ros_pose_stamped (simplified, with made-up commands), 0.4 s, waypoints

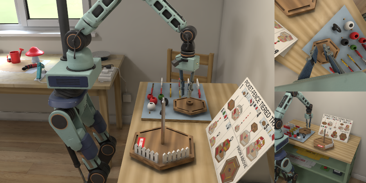R 559 -93 140, 1 0 -100, -86 51 0, 24. Base. Camera 446 -1336 701, -9 91 -41, 100 9 -2
pose: {position: {x: 0.5594, y: -0.0927, z: 0.1400}, orientation: {x: -0.496, y: 0.868, z: -0.001, w: 0.003}}
gripper: {position: 0.0243}
base: {forward: 0.0000, left: 0.0000, turn_left: 0.000}

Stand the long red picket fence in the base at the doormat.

pose: {position: {x: 0.5560, y: 0.0577, z: 0.1373}, orientation: {x: -0.593, y: 0.805, z: 0.000, w: 0.004}}
base: {forward: -0.0002, left: 0.0001, turn_left: 0.000}
